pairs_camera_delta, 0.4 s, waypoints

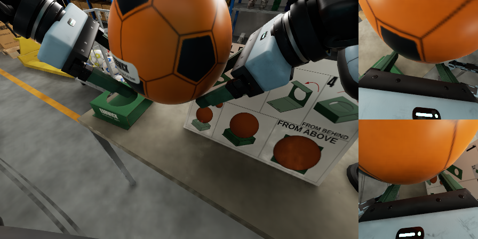R 70 -72 271, -52 19 83, 48 -74 47, 98. L -111 -99 289, 64 33 69, 16 83 -54, 98. Base. Camera 1203, 0 -68 -74

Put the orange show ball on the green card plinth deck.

R: position x=-68 y=-23 z=+37 rotation rx=+0.6 ry=+1.5 rz=+1.6 grip=-1 | L: position x=-64 y=-30 z=+43 rotation rx=-0.1 ry=+1.8 rz=+1.4 grip=-1 | base forward=+0 left=+0 turn_left=+0.0
